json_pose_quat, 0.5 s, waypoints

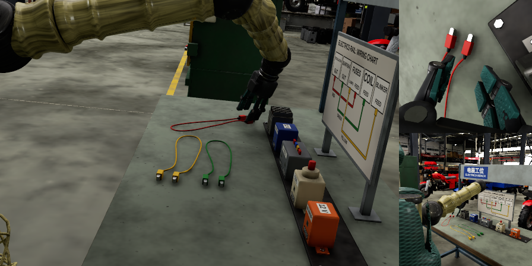R 757 -672 59, 22 34 -91, -52 -75 -41, 46. Camera -772 -1000 477, 90 30 -32, 34 -94 9
{"arm": {"position": [0.757, -0.672, 0.059], "rotation": [0.200, -0.935, 0.288, -0.057], "gripper": 0.046}}

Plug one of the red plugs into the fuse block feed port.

{"arm": {"position": [0.768, -0.645, 0.027], "rotation": [0.194, -0.933, 0.298, -0.062], "gripper": 0.018}}
